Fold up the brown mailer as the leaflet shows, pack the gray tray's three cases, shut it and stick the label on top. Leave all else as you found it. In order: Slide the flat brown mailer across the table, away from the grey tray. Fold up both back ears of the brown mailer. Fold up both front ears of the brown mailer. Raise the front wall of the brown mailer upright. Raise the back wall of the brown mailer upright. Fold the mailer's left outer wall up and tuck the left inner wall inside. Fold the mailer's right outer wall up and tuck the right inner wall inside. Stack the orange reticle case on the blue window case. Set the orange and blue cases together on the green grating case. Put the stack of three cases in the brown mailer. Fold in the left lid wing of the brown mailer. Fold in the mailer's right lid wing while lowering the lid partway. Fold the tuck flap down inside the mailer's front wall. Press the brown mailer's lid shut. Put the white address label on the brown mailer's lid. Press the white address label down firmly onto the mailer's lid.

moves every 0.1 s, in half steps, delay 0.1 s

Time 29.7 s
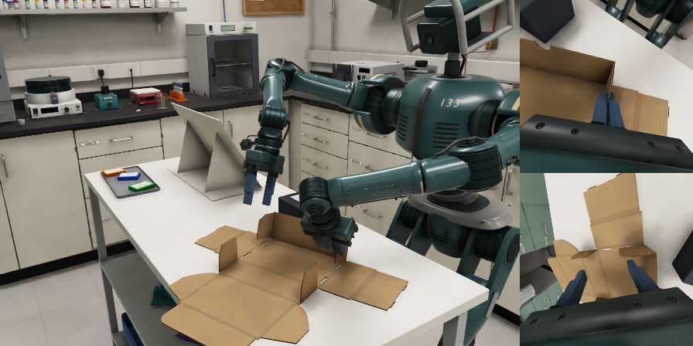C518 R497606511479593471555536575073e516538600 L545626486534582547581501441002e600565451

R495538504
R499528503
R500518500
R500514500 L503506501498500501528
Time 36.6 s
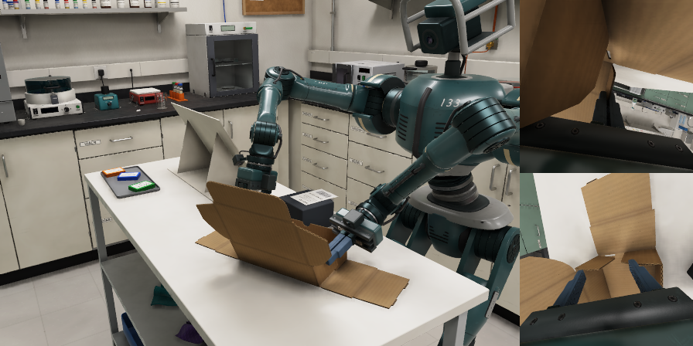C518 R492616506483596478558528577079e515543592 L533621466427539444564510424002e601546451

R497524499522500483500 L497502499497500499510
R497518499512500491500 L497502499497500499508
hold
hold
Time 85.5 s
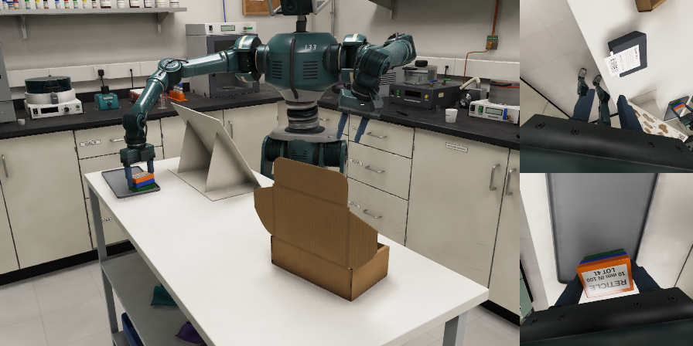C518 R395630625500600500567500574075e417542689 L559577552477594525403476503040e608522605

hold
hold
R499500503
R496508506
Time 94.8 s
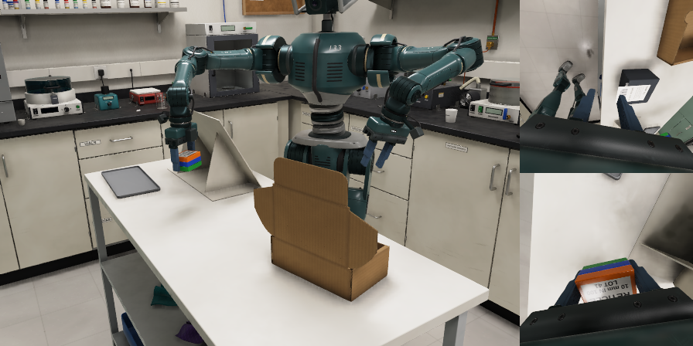C518 R441604589500600500543500590075e444530661 L575594545469594515410476464040e649525583

B501501499
hold
B501503498
B502505498
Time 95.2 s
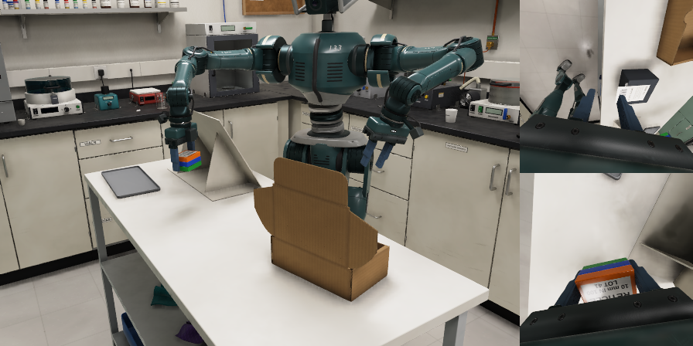C518 R441604588500600500543500590075e444530661 L575594544469594515410476465040e649525583

B503506497
B503507497
B503507497
B504508496
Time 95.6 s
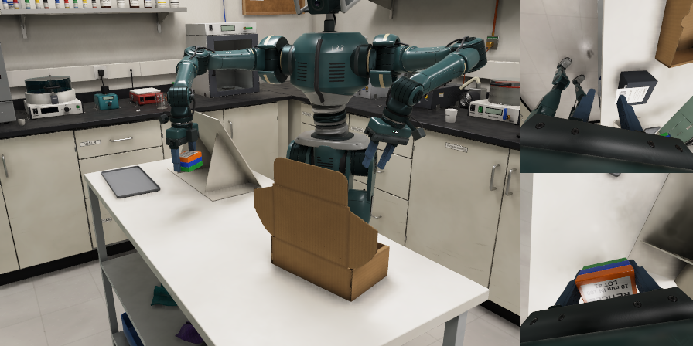C518 R442604587500600500544500590075e446530660 L575594542469594515409476465040e650525580

B504509496
B504509496
B504509496
B504509495
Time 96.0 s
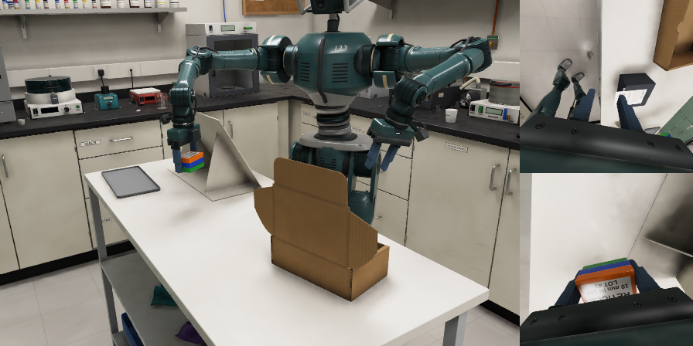C518 R443604586500600500545500589075e448530658 L576594539469594515409476467040e651525576

B504509495
B504509496
B504508497
B504508497
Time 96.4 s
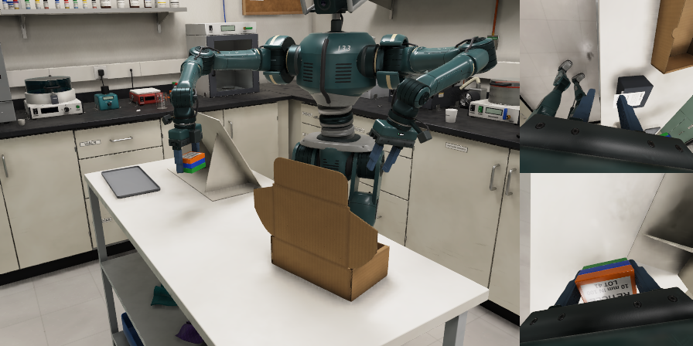C518 R444604584500600500546500589075e450530657 L577594535470594516408476468040e652525571

B503507496
B503506497
B502505498
B502503498
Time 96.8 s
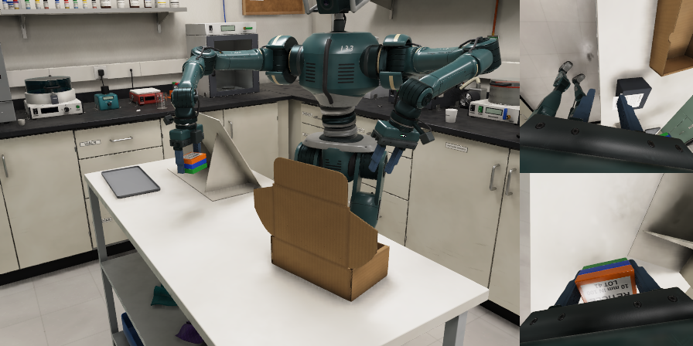C518 R446604582500600500547500588075e452530655 L578594533470594516408476469040e653525568

B501502499
hold
hold
B501502499
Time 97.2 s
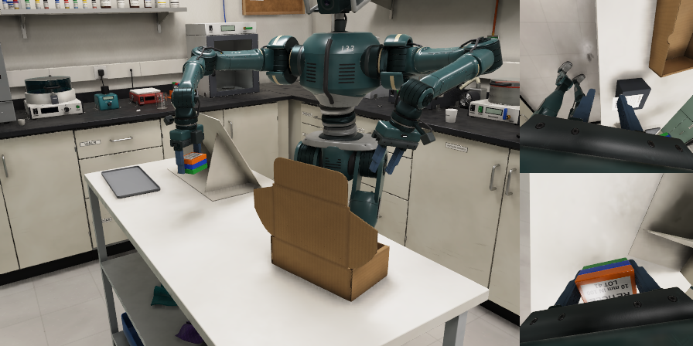C518 R446604582500600500548500588075e453530654 L578594532470594516408476469040e654525567

B501503498
B502504498
B502505498
B503506497
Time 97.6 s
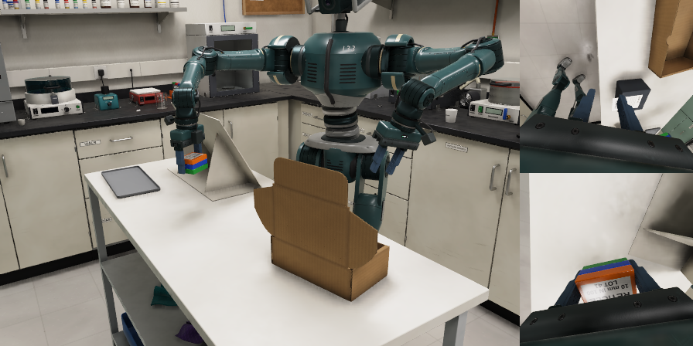C518 R446604582500600500548500588075e453530654 L578594531470594516408476469040e654525565

B503507496
B504508496
B504509496
B504509496
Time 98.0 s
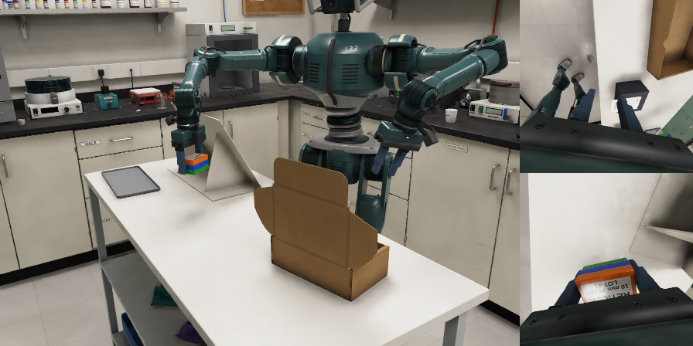C518 R447604580500600500549500587075e455530653 L578594528470594517408476470040e655525562

B504509496
B504509496
B504509496
B504509496
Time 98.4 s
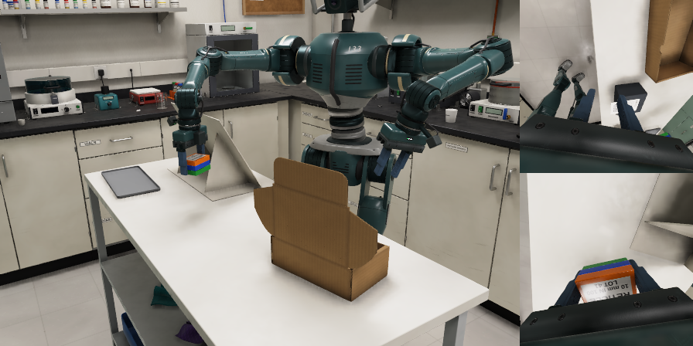C518 R449604578500600500550500587075e458530651 L579594524470594517407476472040e656525557

B504509496
B504508496
B504507496
B503506497
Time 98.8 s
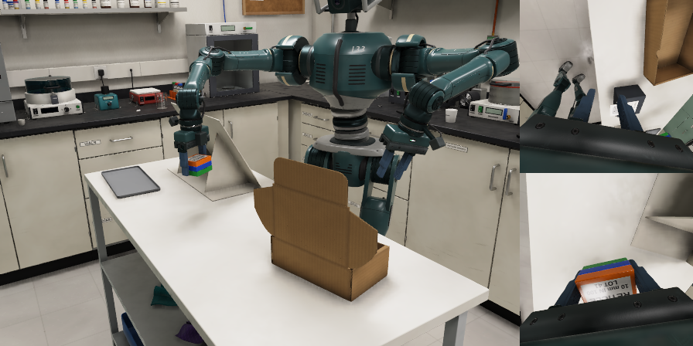C518 R450604576500600500551500586075e460530649 L580594521470594517407476473040e657525553

B502505498
B502504498
B501503498
hold
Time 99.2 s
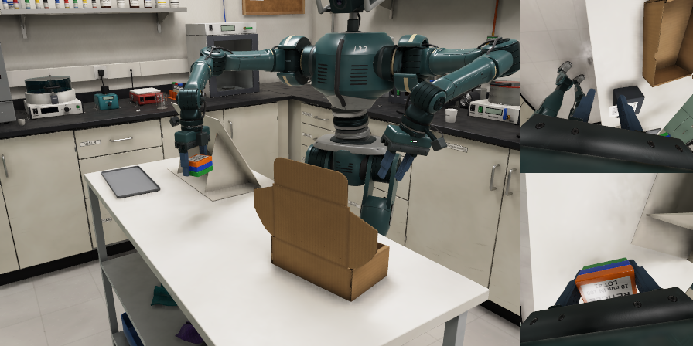C518 R451604576500600500552500586075e461530647 L580594519471594518407476473040e658525550

B500501500
B501501500
B501502499
B502504498
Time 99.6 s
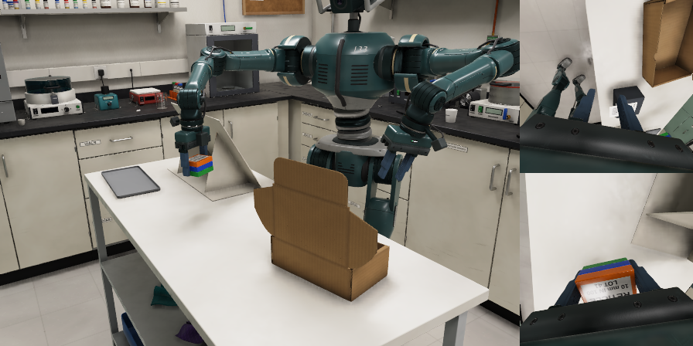C518 R451604575500600500552500585075e461530647 L580594519471594518407476473040e658525549

B502505498
B503506497
B503507497
B503508496
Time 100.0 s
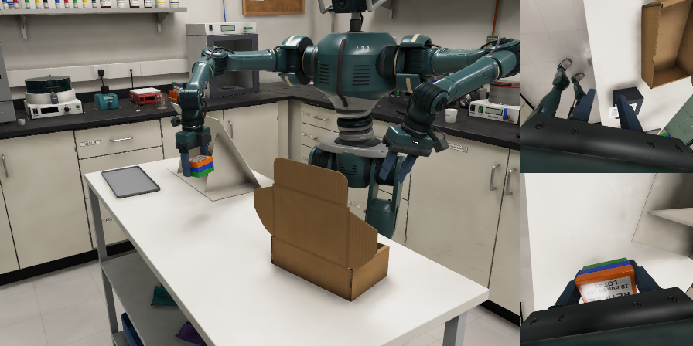C518 R452604574500600500553500585075e463530646 L580594516471594518406476474040e658525547

B504508496
B504508496
B504509496
B504510496
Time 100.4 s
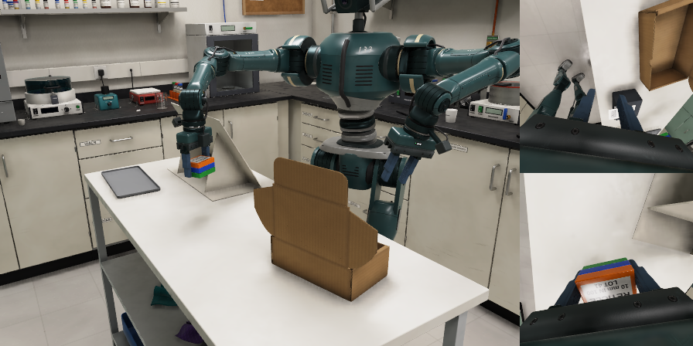C518 R453604573500600500554500584075e465530644 L581594513471594518406476475040e659525543

B505510496
B504509496
B504508495
B504508496
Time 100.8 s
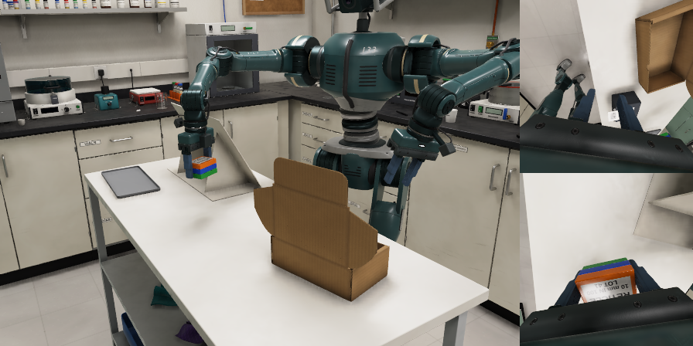C518 R454604570500600500555500584075e467530642 L582594509471594519406476477040e660525538

B503507497
B503506497
B503505497
B502505498
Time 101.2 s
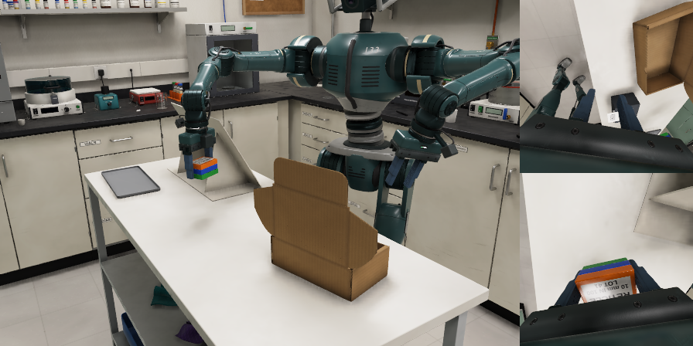C518 R455604569500600500556500583075e469530641 L582594507471594519406476478040e661525534

B501504499
hold
B500500499
B501501499
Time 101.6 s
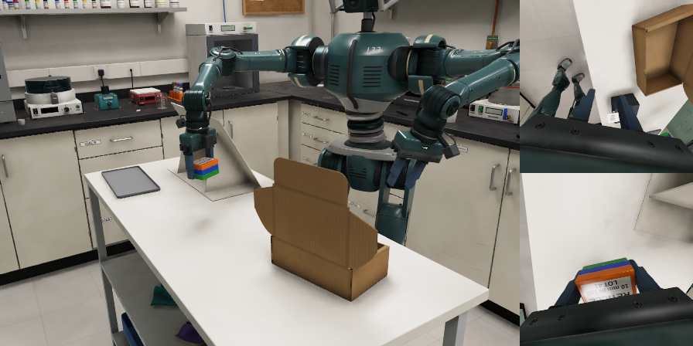C518 R456604568500600500556500583075e470530640 L582594506471594519406476478040e661525533

B501502499
B501503499
B502504498
B503506497
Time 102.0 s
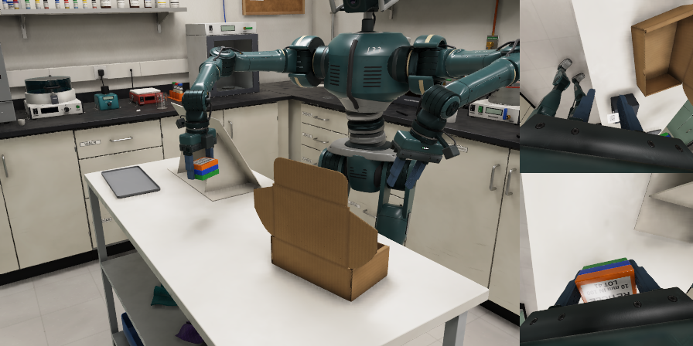C518 R456604568500600500556500583075e470530639 L582594505472594519405476478040e661525532

B503507497
B503508497
B504508496
B504508495
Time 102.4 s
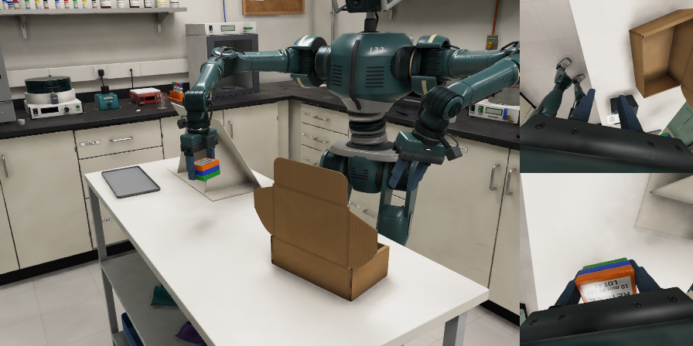C518 R457604566500600500557500582075e471530638 L582594502472594519405476479040e662525529

B504509496
B504510496
B504509496
B504509495
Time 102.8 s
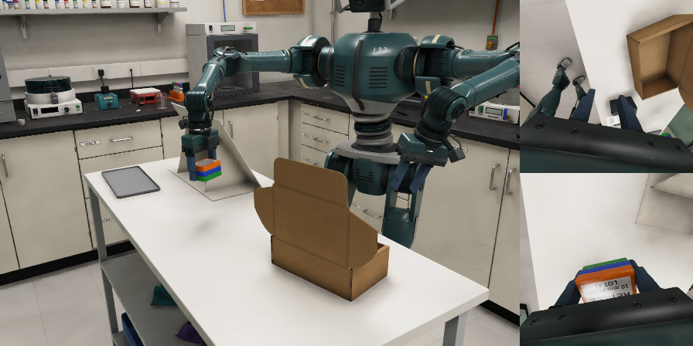C518 R458604564500600500558500581075e474530636 L583594498472594520405476480040e662525524

B504509496
B504508496
B504507496
B503507497
